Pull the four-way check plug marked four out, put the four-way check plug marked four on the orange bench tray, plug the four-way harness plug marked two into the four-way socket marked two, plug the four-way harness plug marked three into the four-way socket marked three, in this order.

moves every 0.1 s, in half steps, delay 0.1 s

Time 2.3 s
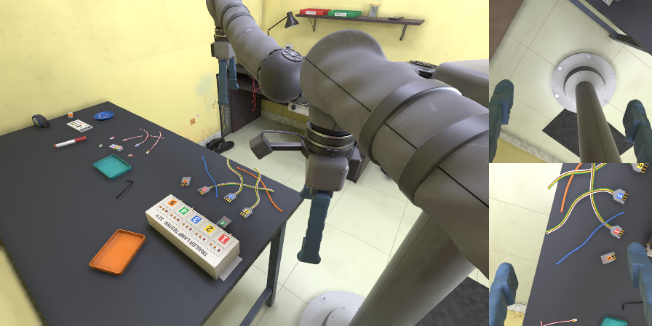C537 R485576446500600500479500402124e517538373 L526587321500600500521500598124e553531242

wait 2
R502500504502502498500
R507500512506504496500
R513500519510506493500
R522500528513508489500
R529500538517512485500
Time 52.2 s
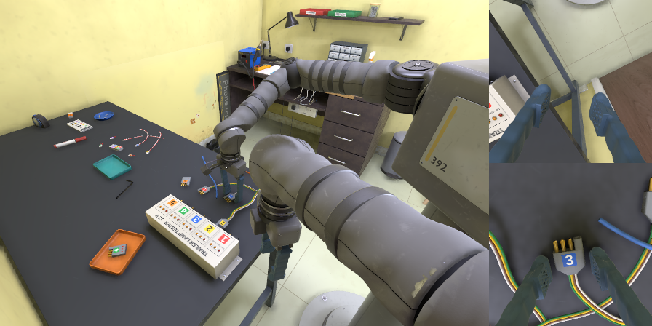C537 R487656409500600500429500571038e540564467 L512618321500600500523500403046e549536248

hold
R500502500
R500498500
R500494498
R498484494
R493474486500498500500
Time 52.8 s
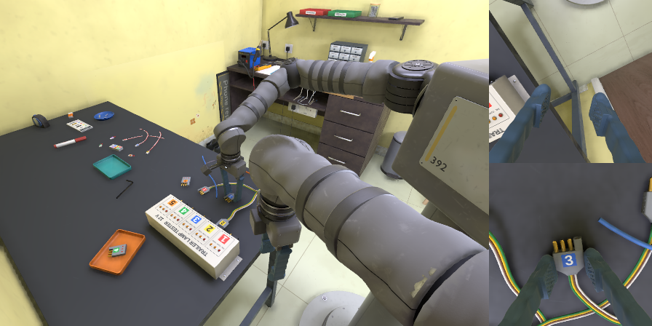C537 R487656409500600500429500571032e540564467 L512618321500600500523500403046e549536248

R481466467500494500500
R470466444500490500500
R454472419500486500500
R445480404502484500500e430492417
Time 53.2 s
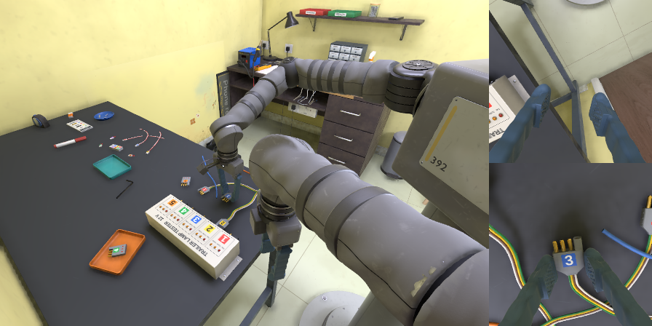C537 R484651403500600500427500569032e538563464 L512618321500600500523500403046e549536248

R445492406502486500500
R452500419502488500500
R466504444
R477506466
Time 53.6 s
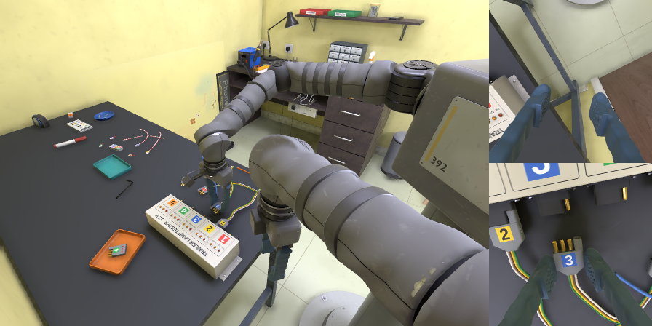C537 R476650390501600501422500563032e528562452 L512618321500600500523500403046e549536248

hold
hold
R498502496
hold
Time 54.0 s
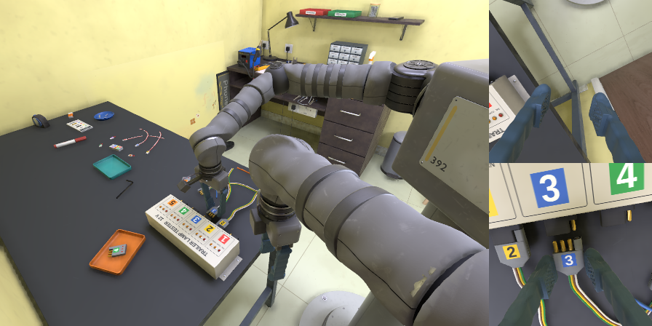C537 R474651387500600501422500562032e525563448 L512618321500600500523500403046e549536248

hold
hold
R498500496
R495498492498498500500
R493498490
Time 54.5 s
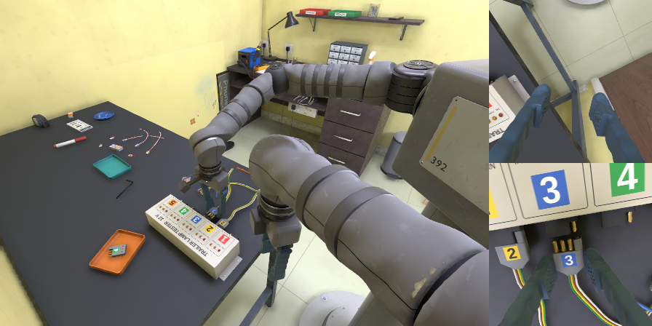C537 R474651387500600501422499562032e525563448 L512618321500600500523500403046e549536248

R493498490
R491498491
R491498489
R489498487498500502500
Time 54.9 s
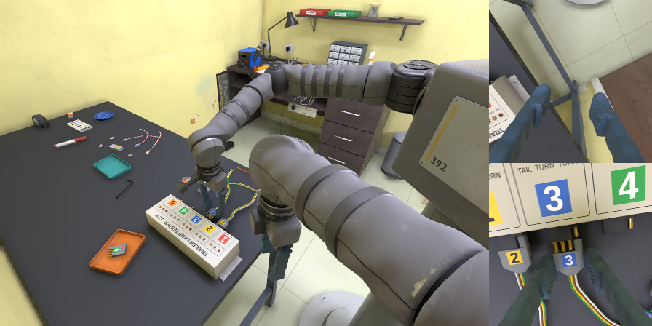C537 R473651385500600500421500562032e524563446 L512618321500600500523500403046e549536248

R487496483
hold
hold
R496498494
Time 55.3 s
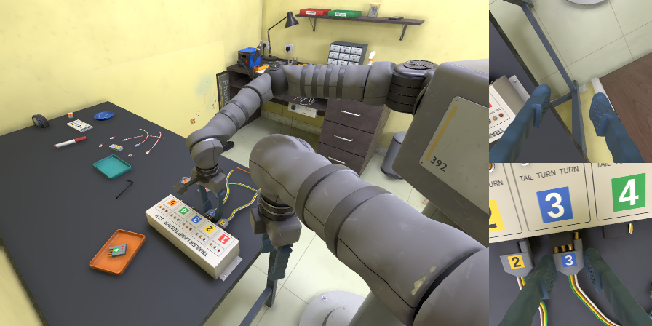C537 R472651384500600500421500562032e524563445 L512618321500600500523500403046e549536248

R500500500500500500500
hold
hold
hold
hold
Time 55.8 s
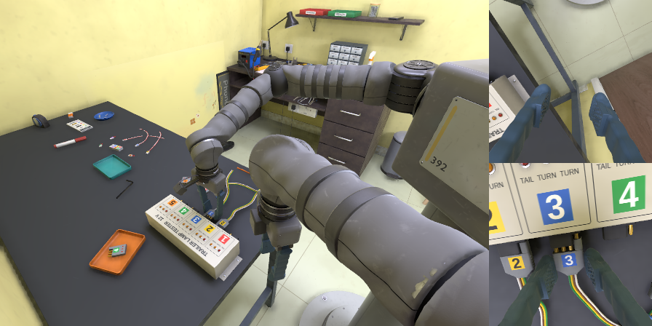C537 R472651384500600501421500562032e524563445 L512618321500600500524500403046e549536248

R500500500500500500510
R500500500500500500507
hold
hold
R504502504
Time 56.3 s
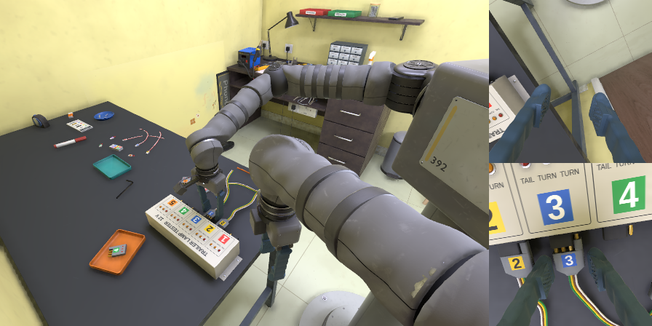C537 R472651384500600501421500562039e524563445 L512618321500600500523500403046e549536248

R513502513500502500500
R520502523
R524502528498504500500
R520502525
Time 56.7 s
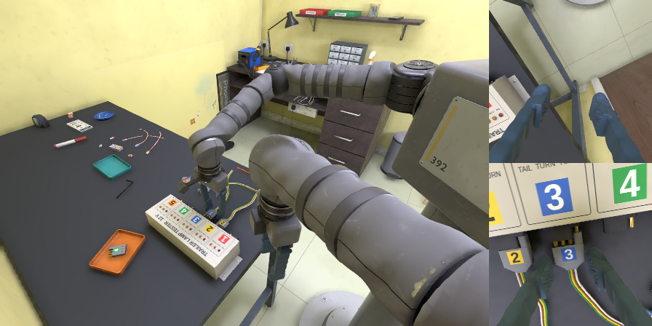C537 R474651386500600501422500562039e524563447 L512618321500600500523500403046e549536248

R513502515
hold
hold
R502500502500500500479
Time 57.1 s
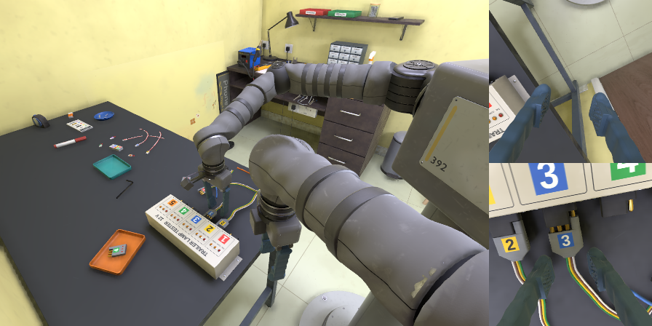C537 R476651388500600500422500563039e527563450 L512618321500600500523500403046e549536248

hold
hold
hold
hold
hold
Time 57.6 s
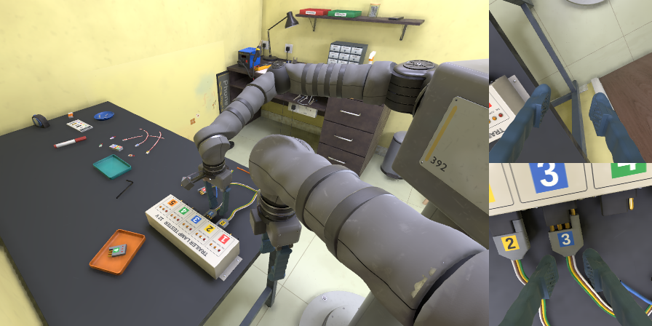C537 R476651389500600500422500563019e527563451 L512618321500600500523500403046e549536248

R496498496
R491498491500500502500
R487496485
R485496481498498504500
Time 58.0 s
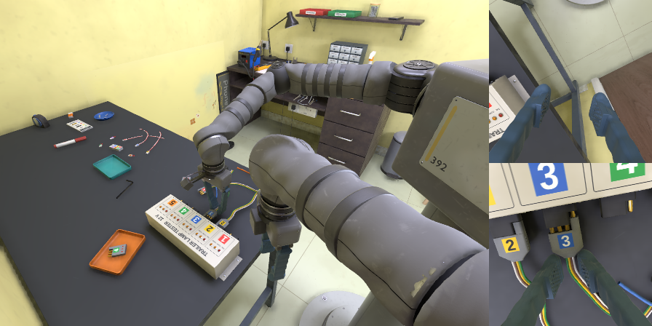C537 R475651388500600500423500563018e527563450 L512618321500600500523500403046e549536248

R482494475
R480492469496502504500
R479490465496506504500
R479490465496508506500
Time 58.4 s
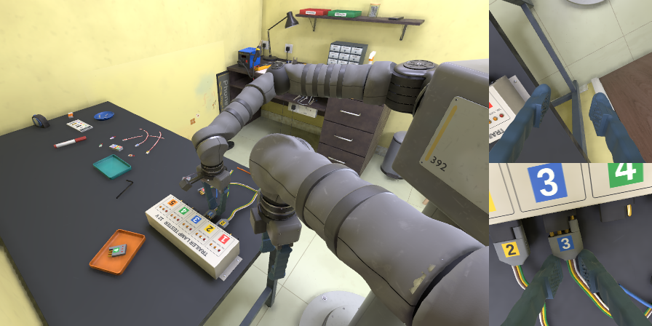C537 R474651387500600500423500564020e526563449 L512618322500600500523500403046e548536248

R481490465496506506500
hold
hold
hold
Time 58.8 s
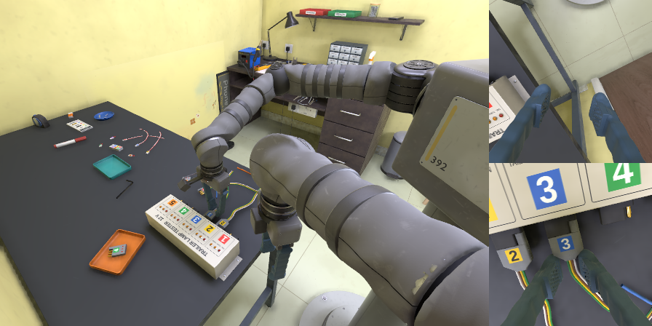C537 R474651386499600501426499567020e525563448 L512618321500600500523500403046e549536248

hold
R484492477494496504512
R489492483496494504500
R493488492496492502500
R500482502498490500500
R511468519
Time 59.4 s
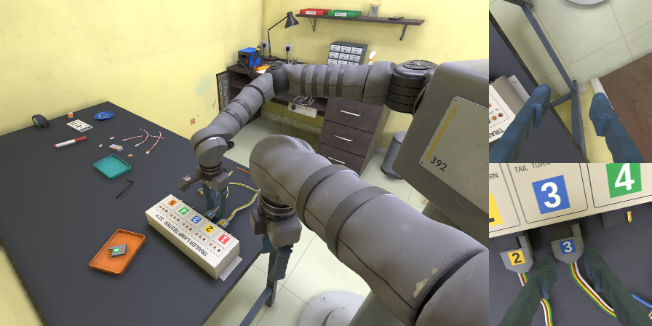C537 R473650385498600500425499566033e525563448 L512618321500600500524500403046e549536248

R522448528500494498528
R527422536 L500500500
R527400536500498498500
R529388536 L500500498
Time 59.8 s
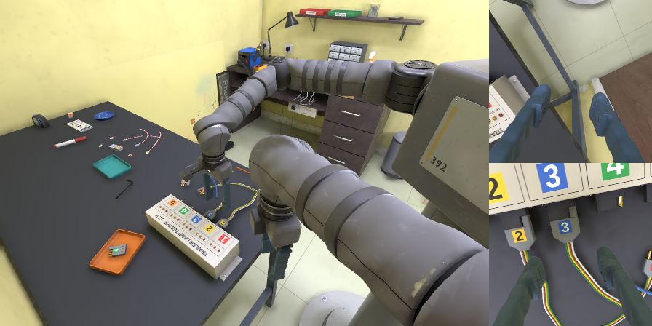C537 R476642389499600500423499564061e527560452 L512618321500600500523500403046e549536248

R527390534
R524410528
R518434521 L500500500
R511460513
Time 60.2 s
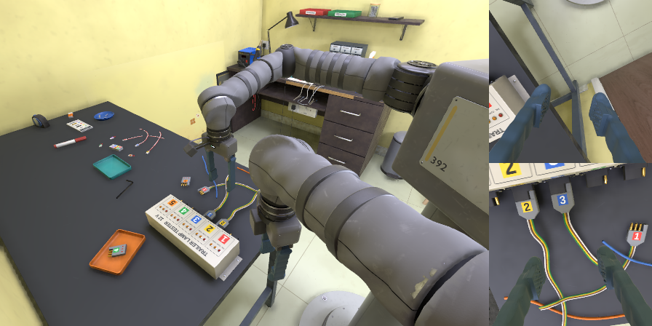C537 R480626394499600499423500563061e532552459 L512618321500600500523500403046e549536248

hold
R502492504
hold
hold
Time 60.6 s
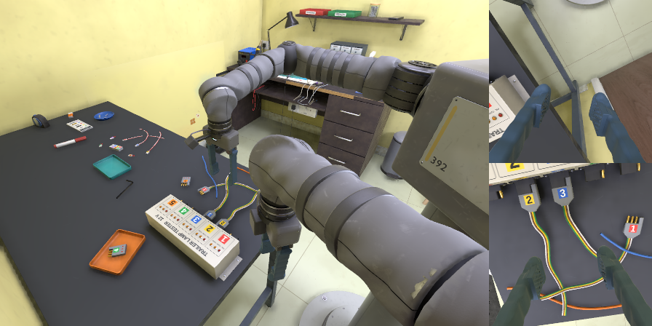C537 R481622395500600500423500563061e534550461 L512618321500600500523500403046e549536248

hold
hold
hold
hold
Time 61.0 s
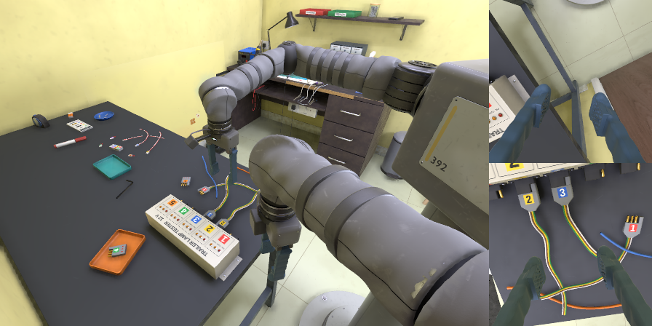C537 R481622396500600500423500563061e534550461 L512618321500600500523500403046e549536248

hold
hold
hold
hold
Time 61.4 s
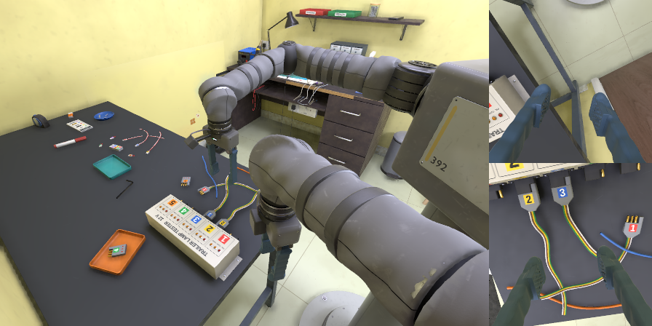C537 R481622396500600500423500563061e534550461 L512618321500600500523500403046e549536248

done
